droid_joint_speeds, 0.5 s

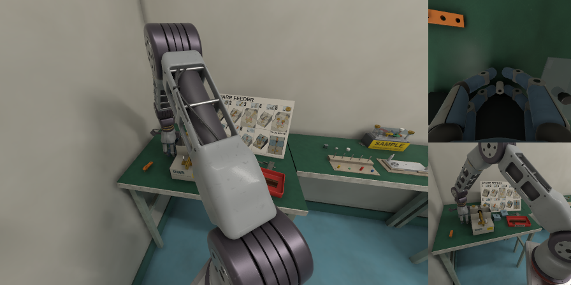R joints 23 49 90 0 41 30, 860 -246 827, 0 0 -100, 59 -81 0, 9, tips 18 -12 147, 18 12 147, -18 14 147, -18 -14 147. Torso joints 403. Base. Head -50 37. Camera 270 123 1388, 51 -62 -60, -77 -64 0

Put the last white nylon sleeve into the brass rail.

[0.00, -0.23, 0.00, 0.00, 0.23, 0.00, 0.93, 0.000, 0.000, 0.000, 0.000, 0.000, 0.000, 0.000, -0.002, -0.002, 0.000, 0.003, 0.000, 0.000, 0.000, 0.000, 0.000, 0.00, 0.00]
